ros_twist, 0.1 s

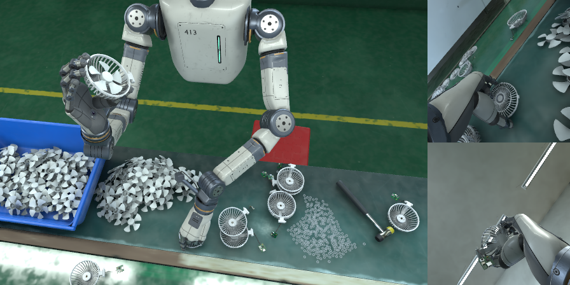R 430 -111 579, -13 76 64, -1 -64 76, 78, tips 15 2 125, 21 95 125, 4 96 125, -12 90 122, -28 91 108. L 557 14 12, 0 -1 -100, -92 39 -1, 64, tips 15 7 124, 15 -101 125, 6 -44 74, -10 -40 66, -21 -39 59. Camera 797 164 1006, -50 -12 -86, -14 99 -5

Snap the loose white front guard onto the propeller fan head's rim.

right_twist: {linear: {x: 0.000, y: 0.000, z: 0.000}, angular: {x: 0.00, y: 0.00, z: 0.00}}
right_gripper: {position: 0.063}
right_thumb: {thumb_x: 0.000, thumb_y: 0.000, thumb_z: 0.000}
right_index: {index_x: 0.000, index_y: 0.000, index_z: 0.000}
right_middle: {middle_x: 0.000, middle_y: 0.000, middle_z: 0.000}
right_ring: {ring_x: 0.000, ring_y: 0.000, ring_z: 0.000}
right_little: {little_x: 0.000, little_y: 0.000, little_z: 0.000}
left_twist: {linear: {x: 0.000, y: 0.000, z: 0.000}, angular: {x: 0.00, y: 0.00, z: 0.00}}
left_gripper: {position: 0.044}
left_thumb: {thumb_x: 0.000, thumb_y: 0.008, thumb_z: -0.009}
left_index: {index_x: 0.000, index_y: 0.000, index_z: 0.000}
left_middle: {middle_x: 0.000, middle_y: 0.000, middle_z: 0.000}
left_ring: {ring_x: 0.000, ring_y: 0.000, ring_z: 0.000}
left_little: {little_x: 0.000, little_y: 0.000, little_z: 0.000}
